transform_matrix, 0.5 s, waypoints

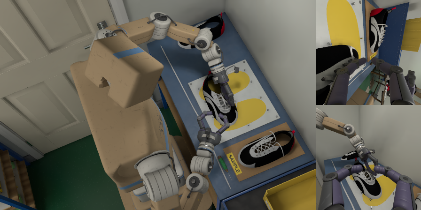R 332 -27 209, 62 78 -8, 78 -63 1, 24, tips 0 -21 130, 0 19 130. L 431 28 103, 1 -85 -52, 1 -52 85, 11, tips 0 15 146, 0 -12 146. Base. Camera 51 -580 1660, 5 43 -90, 92 -37 -12
right matrix: 0.045 0.779 0.625 0.332 0.071 -0.626 0.776 -0.027 0.996 0.010 -0.084 0.209; gripper: 0.024; thumb: 0.000 -0.021 0.130; index: 0.000 0.019 0.130
left matrix: 1.000 0.007 0.007 0.431 0.010 -0.519 -0.855 0.028 -0.002 0.855 -0.519 0.103; gripper: 0.011; thumb: 0.000 0.015 0.146; index: 0.000 -0.012 0.146
base: 0.000 0.000 0.000

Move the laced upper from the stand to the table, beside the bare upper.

right matrix: 0.044 0.779 0.625 0.332 0.070 -0.627 0.776 -0.027 0.997 0.010 -0.083 0.209; thumb: 0.000 -0.020 0.130; index: 0.000 0.020 0.131
left matrix: 1.000 0.007 0.004 0.432 0.008 -0.610 -0.793 0.041 -0.004 0.793 -0.610 0.127; gripper: 0.024; thumb: 0.000 0.021 0.146; index: 0.000 -0.020 0.146
